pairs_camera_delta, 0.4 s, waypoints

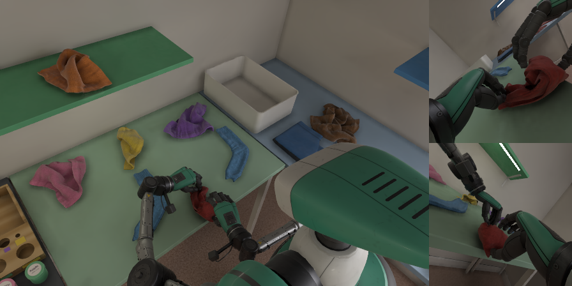R -9 232 1128, -37 2 93, -24 -97 -8, 55, tips 15 12 125, 21 81 125, 4 84 125, -13 80 122, -28 82 109. L -66 169 1208, 34 41 85, -75 66 -2, 0, tips 15 -41 124, 21 -53 125, 4 -52 125, -13 -47 122, -27 -49 110. Base. Camera 1015, 9 -68 -72

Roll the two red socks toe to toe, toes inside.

R: position x=-1 y=+1 z=+1 rotation rx=+0.0 ry=+0.0 rz=+0.0 grip=-24 thumb thumb_x=+1 thumb_y=+17 thumb_z=-2 index index_x=+0 index_y=-10 index_z=-1 middle middle_x=+0 middle_y=-8 middle_z=-1 ring ring_x=+0 ring_y=-6 ring_z=+0 little little_x=+0 little_y=-6 little_z=+0 | L: position x=+0 y=+0 z=+0 thumb thumb_x=+0 thumb_y=+1 thumb_z=+0 index index_x=+0 index_y=+1 index_z=+0 middle middle_x=+0 middle_y=+0 middle_z=+0 ring ring_x=+0 ring_y=-1 ring_z=+0 little little_x=+0 little_y=-1 little_z=+0 | base forward=+0 left=+0 turn_left=+0.0
